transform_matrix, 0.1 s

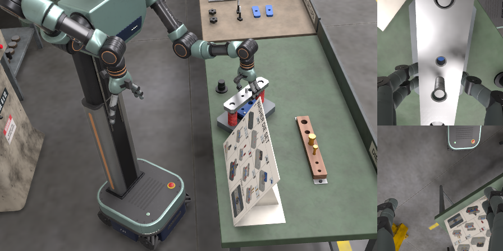R 399 -331 1360, 0 0 -100, 0 100 0, 126, tips 0 -75 146, 12 74 147, -12 74 147. L 577 231 1070, 1 -1 -100, -98 21 -1, 53, tips 0 36 145, 12 -35 147, -12 -35 147. Base. Camera 1255 -1118 2358, -43 57 -70, 84 54 -7
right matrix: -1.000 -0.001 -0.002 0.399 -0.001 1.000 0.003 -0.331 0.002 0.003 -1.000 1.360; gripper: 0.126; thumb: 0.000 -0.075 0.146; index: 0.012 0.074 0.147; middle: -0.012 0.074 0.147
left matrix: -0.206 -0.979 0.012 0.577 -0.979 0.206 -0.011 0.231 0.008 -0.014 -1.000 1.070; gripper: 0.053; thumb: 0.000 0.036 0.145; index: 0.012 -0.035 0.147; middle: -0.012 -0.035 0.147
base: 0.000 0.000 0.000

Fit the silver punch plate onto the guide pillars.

right matrix: -1.000 0.000 -0.002 0.398 0.000 1.000 0.003 -0.332 0.002 0.003 -1.000 1.360
left matrix: -0.206 -0.978 0.014 0.575 -0.979 0.206 -0.011 0.231 0.008 -0.016 -1.000 1.065; gripper: 0.039; thumb: 0.000 0.000 0.132; index: 0.012 -0.005 0.138; middle: -0.012 -0.007 0.138
